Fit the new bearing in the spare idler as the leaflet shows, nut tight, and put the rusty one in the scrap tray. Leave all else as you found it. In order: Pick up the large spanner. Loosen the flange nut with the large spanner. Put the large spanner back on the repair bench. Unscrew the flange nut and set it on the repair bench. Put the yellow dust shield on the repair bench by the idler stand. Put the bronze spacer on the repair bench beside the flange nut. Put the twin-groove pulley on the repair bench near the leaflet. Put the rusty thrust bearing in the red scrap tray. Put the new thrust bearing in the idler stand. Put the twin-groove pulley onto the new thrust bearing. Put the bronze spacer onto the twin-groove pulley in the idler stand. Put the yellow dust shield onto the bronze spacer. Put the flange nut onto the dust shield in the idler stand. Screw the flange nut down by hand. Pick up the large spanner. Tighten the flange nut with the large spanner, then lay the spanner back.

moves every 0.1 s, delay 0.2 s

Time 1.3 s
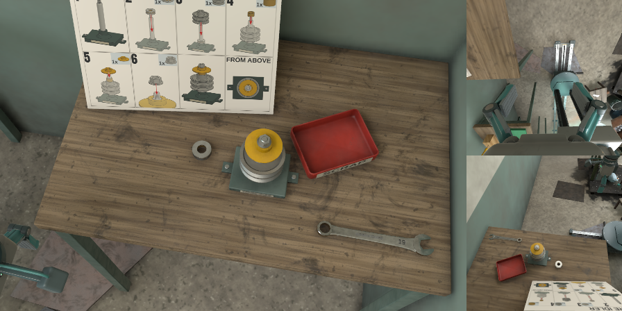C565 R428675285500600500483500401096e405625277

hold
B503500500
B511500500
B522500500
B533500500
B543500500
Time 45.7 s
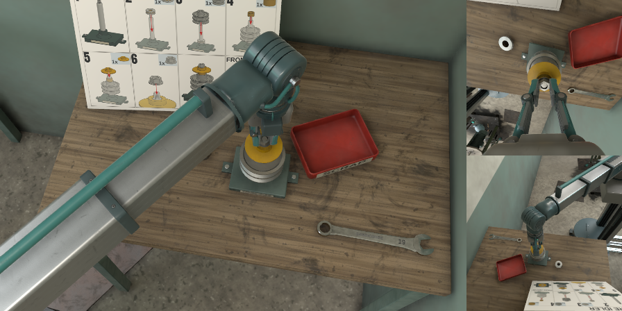C565 R516709358500600500598500520018e498654341

R500500500500429500500
R500500500500429500500
R500500500500428500500
R500500500500430500500
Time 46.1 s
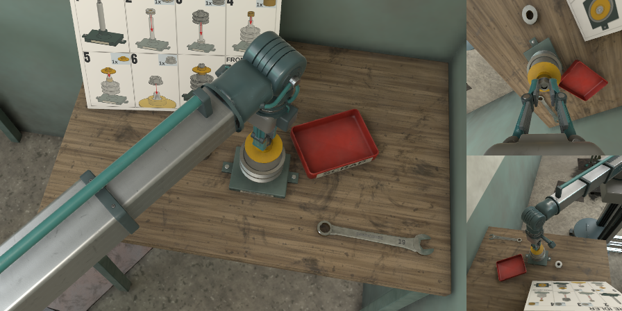C565 R516709358500600500551500586018e498654341

R500500500500439500500
R500500500500451500500
R500500500500469500500
R500501500500484500510
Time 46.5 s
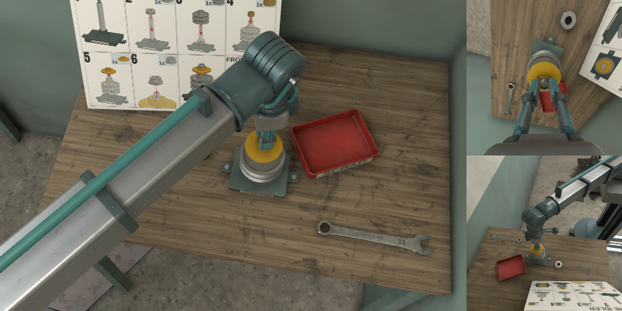C565 R516709358500600500474500597018e498653341

hold
hold
hold
hold
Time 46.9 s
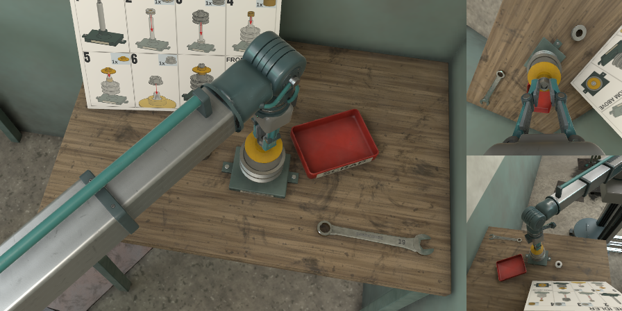C565 R516709358500600500449500586019e498654341

hold
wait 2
R500499500500523500500
R500499500500547500500
R500500500500565500500
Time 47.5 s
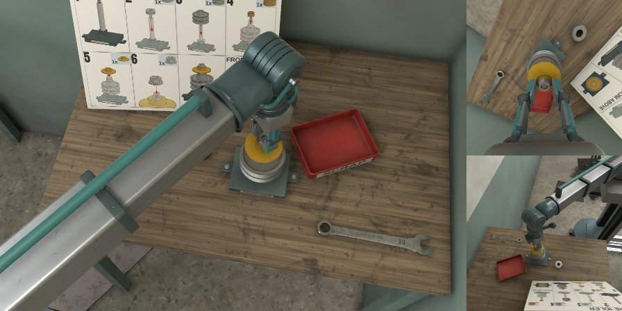C565 R516709358500600500449500586029e498654341

R500500500500570500500
R500500500500571500500
R500500500500571500500
R500500500500572500500
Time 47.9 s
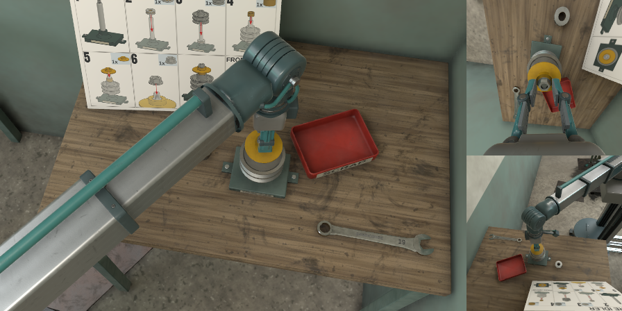C565 R516709358500600500508500600029e498654341

R500500500500572500500
R500500500500572500500
R500500500500571500500
R500500500500572500500
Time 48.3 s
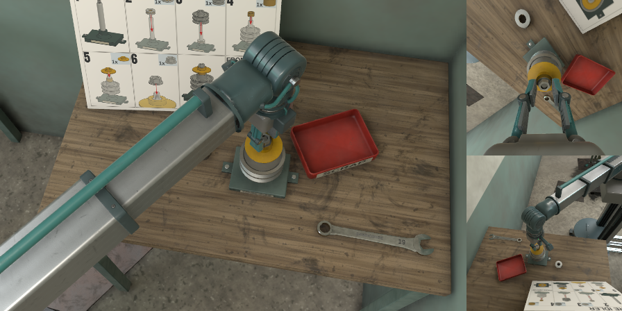C565 R516709358500600500579500561029e498654341

R500500500500572500500
R500500500500572500500
R500500500500571500500
R500500500500571500500
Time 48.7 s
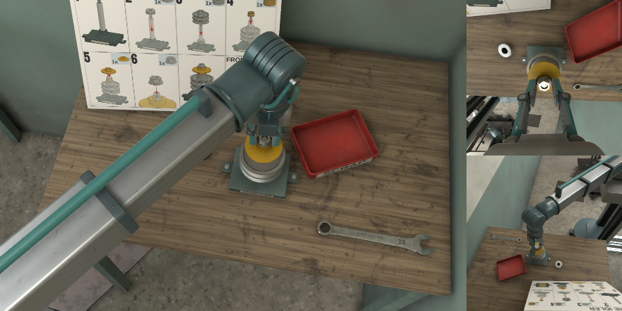C565 R516709358500600500598500482029e498654341

R500500500500572500500
R500500500500572500500
R500500500500572500500
R500500500500572500500
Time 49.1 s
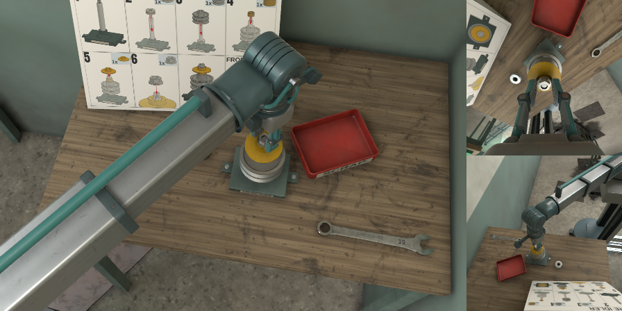C565 R516709358500600500553500415029e498654341

R500500500500572500500
R500500500500572500500
R500500500500571500500
R500500500500571500500
